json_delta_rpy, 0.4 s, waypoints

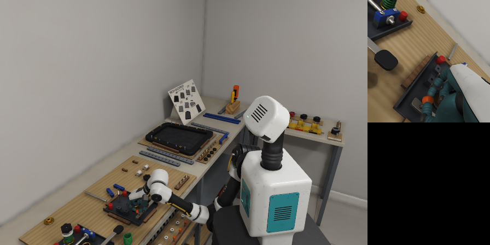R 475 -283 857, 0 0 -100, 90 -43 0, 2, tips 18 34 107, 18 59 109, 7 44 64, -10 41 57, -22 41 52. Base. Camera 397 739 1773, -11 -90 -42, -99 11 2

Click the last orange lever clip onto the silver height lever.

{"arm": {"position": {"x": -4.6, "y": -0.8, "z": -3.6}, "rotation": {"roll": 0.1, "pitch": 0.3, "yaw": 0.6}, "grip": 0.00, "thumb": {"thumb_x": 3.0, "thumb_y": 24.0, "thumb_z": -17.0}, "index": {"index_x": 6.2, "index_y": -25.5, "index_z": -19.8}, "middle": {"middle_x": 0.0, "middle_y": 1.0, "middle_z": -0.9}, "ring": {"ring_x": -0.5, "ring_y": 1.2, "ring_z": -0.9}, "little": {"little_x": 0.1, "little_y": 0.5, "little_z": -0.7}}, "base": {"forward": 0.1, "left": 0.1, "turn_left": 0.0}}
